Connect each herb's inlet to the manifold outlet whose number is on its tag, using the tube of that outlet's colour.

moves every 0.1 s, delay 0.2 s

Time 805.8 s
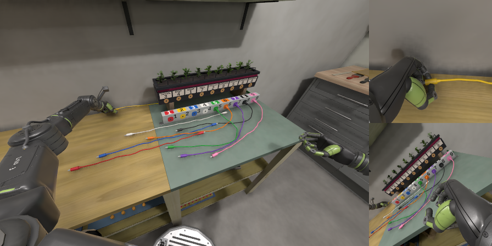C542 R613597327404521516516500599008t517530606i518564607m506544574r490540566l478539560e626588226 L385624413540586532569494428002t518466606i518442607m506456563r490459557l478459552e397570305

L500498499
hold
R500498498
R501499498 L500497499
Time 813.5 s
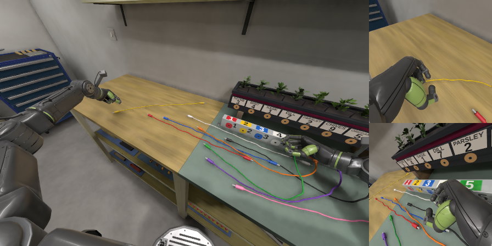C542 R596604329415546525533510594008t517530606i518564607m506544574r490540566l478539560e631575218 L406602408556579524553488416009t518470607i518437607m506456574r490460566l479461560e388562299

R478502500493507489500e503487508 L537492489500515490500
R477502501492508489500e501498513 L538492490501515490500
R476502502491509488500 L540492489501515490500
R476502504491509487500 L542492489501516490500
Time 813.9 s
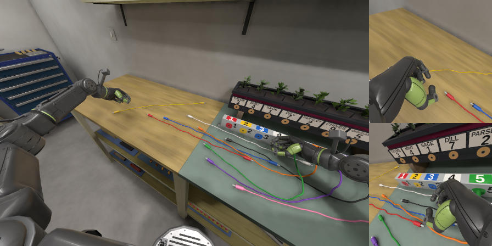C542 R586606330428563528546513588008t517530606i518564607m506544574r490540566l478539560e632568222 L424598403571569510530483406009t518470607i518437607m506456574r490460566l479461560e389564299

R476501504492509487500 L542493489501516490500
R476500504492510487500 L542493489501516490500
R476500503492510487500 L542493489500516490500
R474499503492508487500 L541493489500516490500e518507513
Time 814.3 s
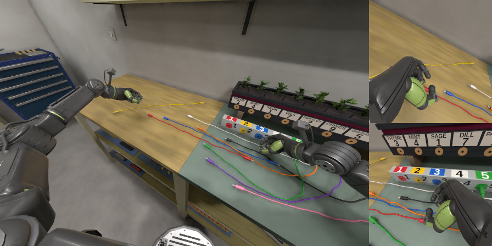C542 R576607332446579529561514578008t517530606i518564607m506544574r490540566l478539560e629579235 L443595398581558492503482402009t518470607i518437607m506456574r490460566l479461560e393569302

R472499503492507488500 L542493488501516490500e519507514
R465499504494505492500 L543492488501516489500e522508514
R456499506497503496500 L543493488500516490500
R452499507e468510543 L542493488501516490500
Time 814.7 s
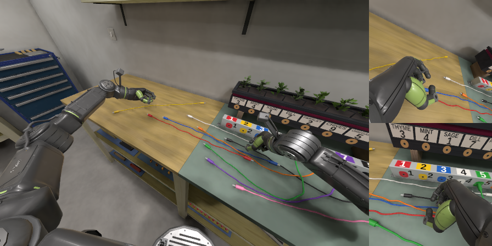C542 R563607334462589525571511569008t517530606i518564607m506544574r490540566l478539560e619587256 L462592392585544472477484404009t518470607i518437607m506456574r490460566l479461560e402572308

R451499506e466507539 L542493489501515490500
R450499506e463507537 L543493488501515490500
R450500507 L544492488501516490500
R459509505 L543493488500516490500
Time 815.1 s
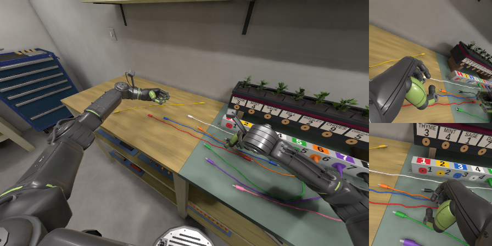C542 R541607337463590525572510568008t517530606i518564607m506544574r490540566l478539560e604591274 L481589387582532453453490412009t518470607i518437607m506456574r490460566l479461560e415575315

R471521503 L542493488500515490500
R484526501 L544493487501512493500
R495524499 L546492486501507496500
R500515498501499500500 L539492487
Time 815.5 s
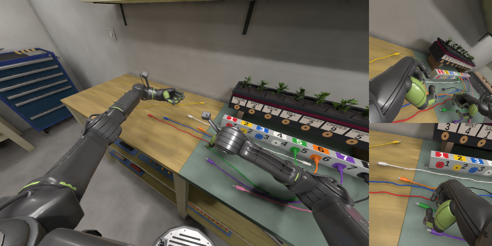C542 R527616339463590525572511568008t517530606i518564607m506544574r490540566l478539560e592596279 L502585381573521435433500426009t518470607i518437607m506456574r490460566l479461560e436573321

R500506498 L529494490
L516496494500500500500
L507498497
hold
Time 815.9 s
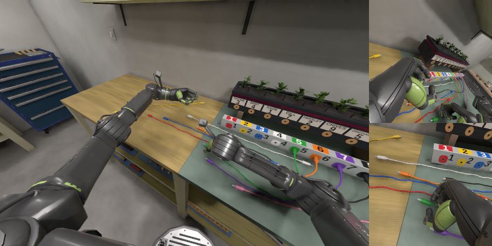C542 R527619339463589525572510569008t517530606i518564607m506544574r490540566l478539560e592598278 L512584379572521434432500427009t518470607i518437607m506456574r490460566l479461560e440576321

hold
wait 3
R500498500
hold
hold
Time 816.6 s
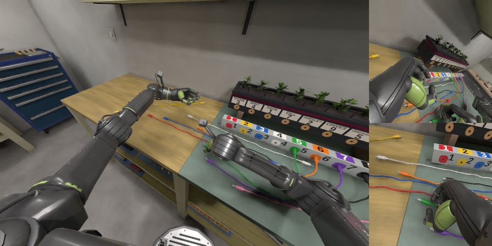C542 R527619339463589525572510569008t517530606i518564607m506544574r490540566l478539560e593598278 L513584379572521434432500426009t518470607i518437607m506456574r490460566l479461560e440576321

R500500500
R502504504e503498500
R504509508
R504512508
